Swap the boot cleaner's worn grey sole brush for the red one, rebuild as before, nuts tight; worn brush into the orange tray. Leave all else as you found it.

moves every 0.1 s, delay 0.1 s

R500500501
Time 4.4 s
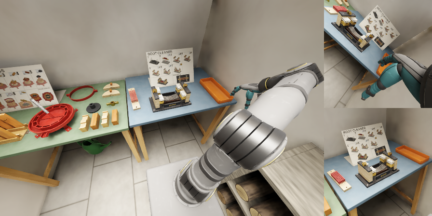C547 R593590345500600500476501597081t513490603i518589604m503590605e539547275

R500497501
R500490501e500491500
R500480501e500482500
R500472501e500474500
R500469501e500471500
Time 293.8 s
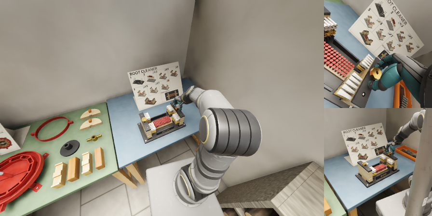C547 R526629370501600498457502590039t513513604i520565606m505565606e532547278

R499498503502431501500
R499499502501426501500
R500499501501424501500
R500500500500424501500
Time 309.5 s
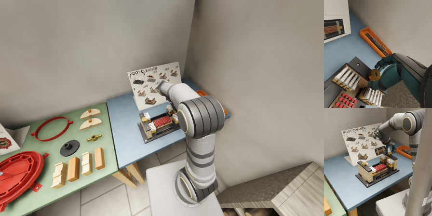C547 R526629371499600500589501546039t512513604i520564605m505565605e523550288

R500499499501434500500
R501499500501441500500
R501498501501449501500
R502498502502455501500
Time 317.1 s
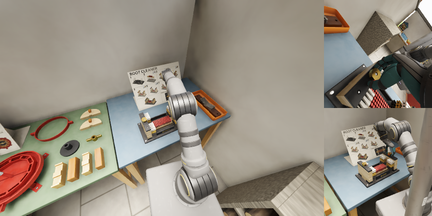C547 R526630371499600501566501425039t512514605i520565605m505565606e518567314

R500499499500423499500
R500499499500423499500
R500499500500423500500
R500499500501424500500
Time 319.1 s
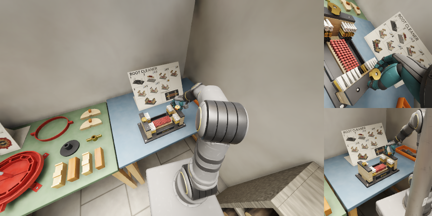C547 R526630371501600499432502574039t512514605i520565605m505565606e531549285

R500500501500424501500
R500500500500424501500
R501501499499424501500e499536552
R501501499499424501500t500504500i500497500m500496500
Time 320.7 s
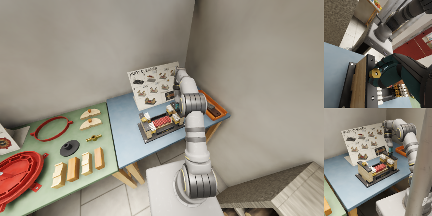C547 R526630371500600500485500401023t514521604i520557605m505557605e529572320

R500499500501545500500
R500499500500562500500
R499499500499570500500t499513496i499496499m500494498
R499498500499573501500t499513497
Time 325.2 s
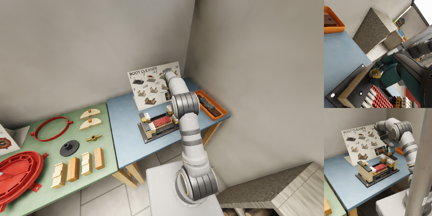C547 R526630371501600500550500413021t509523604i522556605m503557605e520569316

hold
R500499498500501501500t512532485i495484494
hold
hold
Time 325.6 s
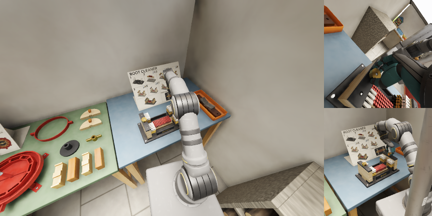C547 R526630371501600500549500413021t509523604i522556605m503557605e520569316

R499499499500508500500
R499499499500515500500
R499499499500521500500
R499499499500522501500
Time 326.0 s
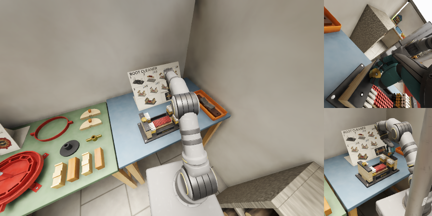C547 R526630371501600500544500410021t510523604i522556605m503557605e521570317

R499499498500518501500
Rt512533485
hold
R502500500i497482494m501488495
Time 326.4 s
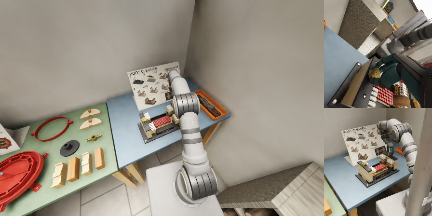C547 R525630371500600500527500404021t511523604i521557605m503555605e522571318

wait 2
Rt508526490i498486495m501491496
Rt503509498i499495499m500497499
Rt500499500i500501500m499500500
Rt500499500i500501500m499501500
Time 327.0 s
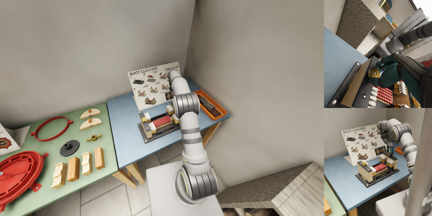C547 R525630371500600500524500403023t512521605i520558605m504555605e522571319

Rt501499500i500502500m500502500
Rt501499500i500502500m500502500
Rt501494500i500505500m500506500
Rt501489499i500510500m501513500
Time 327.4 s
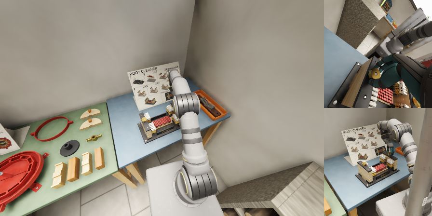C547 R525630371500600500523500403028t512519605i520560605m504558605e522571319

Rm501510500
Rt500495500i500504500
Rt500499500m501501500
hold
Rt500501500
hold
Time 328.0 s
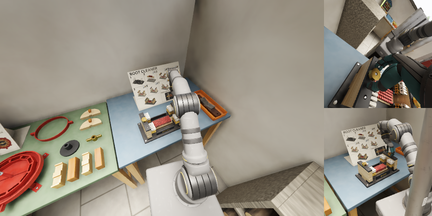C547 R526630371500600500524500403046t513510604i520569605m505569605e522571319

R500499500500498500500
R500496500500489500500
R500493500500477500500
R500489500500464500500
R500486500500454500500
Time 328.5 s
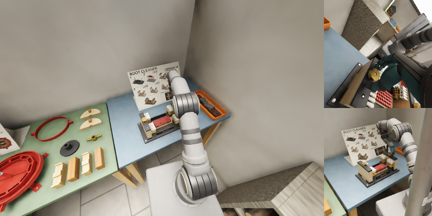C547 R525629371500600500532500405046t512510604i520569605m505569605e522571318

R501485500500448500500
R502484499500447500500t500497500i500503500m500503500
R509483498500452500500t500492500i500508500m500508500
R517482496500457500500t500488500i500512500m500512500
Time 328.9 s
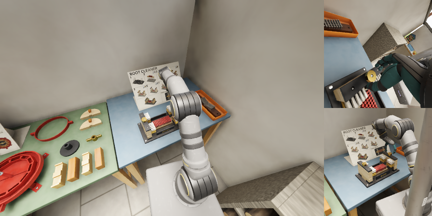C547 R526624371499600500578501438049t512509604i520570605m505570605e519564311

R528479494500456500500m500509500
R536476492501452500500
R542474490501448500500
R545473489501446500500
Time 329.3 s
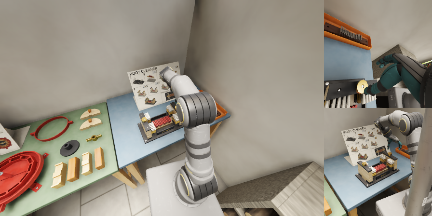C547 R534618369499600500598501482070t512498604i520581605m505581605e523555299

R545472490500445499500
R545472490500445499500
R545472490501444499500
R544473490501445500500
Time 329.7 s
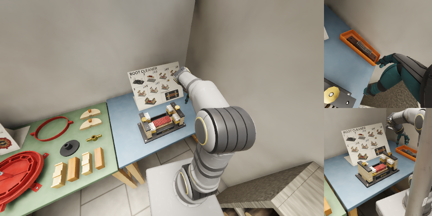C547 R547610366499600500592501539071t512497604i520581605m505581605e530548279

R539476491501451499500
R533479493501460499500
R522486496501474499500
hold
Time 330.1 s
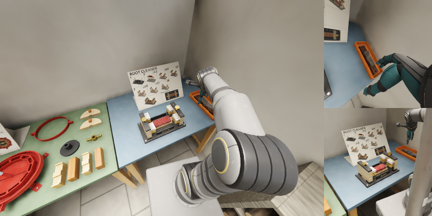C547 R558603364499600499565501576071t512497604i520581605m505581605e535547265

hold
hold
R501499501500499500500
hold
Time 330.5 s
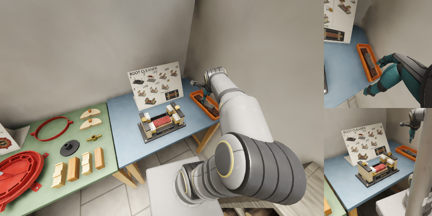C547 R561601363500600500556500583071t512497604i520581605m505581605e536547263

hold
R500500501
hold
hold
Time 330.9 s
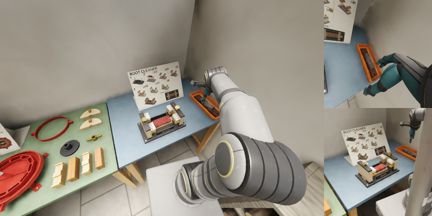C547 R561601363500600500555500583071t512497604i520581605m505581605e536547263

R500501501
hold
hold
hold
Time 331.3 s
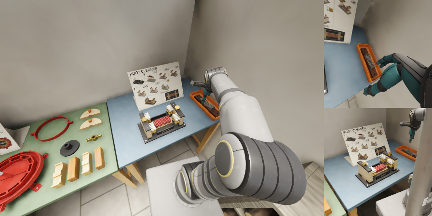C547 R561601363500600500555500583071t512497604i520581605m505581605e536547263

hold
hold
R500500501
done
